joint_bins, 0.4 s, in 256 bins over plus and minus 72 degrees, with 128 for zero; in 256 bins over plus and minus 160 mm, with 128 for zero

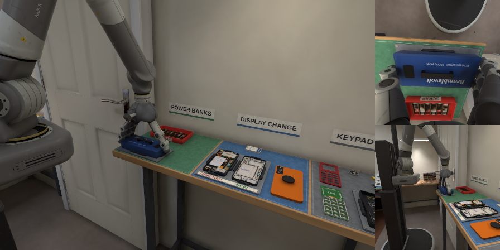R joints 49 18 36 134 -29 37 -107, 421 -99 34, 1 1 -100, -16 99 1, 152, tips 0 -103 170, 30 100 172, 0 100 172, -30 100 172. Torso joints 761. Base. Camera -100 -705 406, 75 56 -35, 61 -79 2

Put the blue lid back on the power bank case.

130 126 129 128 130 130 125 255 128 112 123 128 136 125 128 137 125 128 135 125 129 128 128 128
